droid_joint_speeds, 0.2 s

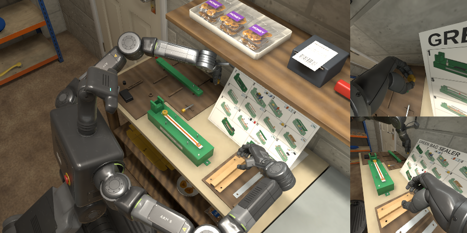R joints 107 66 -83 77 139 -79 -30, 522 -303 951, -28 44 -86, 64 75 17, 35, tips 15 22 124, 21 72 125, 4 72 125, -12 73 122, -28 74 109. L joints 129 9 -115 63 85 -82 100, 688 87 954, 9 -10 -99, -70 -72 0, 16, tips 14 -30 124, 24 -62 126, 6 -60 125, -10 -42 56, -22 -42 51. Torso joints 151. Base. Camera -15 -746 2000, 32 55 -77, 86 -51 0

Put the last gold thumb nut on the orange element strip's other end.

[-0.01, -0.01, 0.00, -0.01, 0.00, 0.00, -0.01, 0.64, 0.000, 0.000, 0.000, 0.000, 0.000, 0.000, 0.000, 0.000, 0.000, 0.000, 0.000, 0.000, 0.000, 0.000, 0.000, 0.21, -0.03, 0.15, 0.81, 0.06, -0.09, 0.45, 0.99, 0.000, 0.000, 0.000, 0.000, 0.000, 0.000, 0.000, 0.000, 0.000, 0.000, 0.000, 0.000, 0.000, 0.000, 0.000, 0.003, 0.000, 0.000, 0.00]
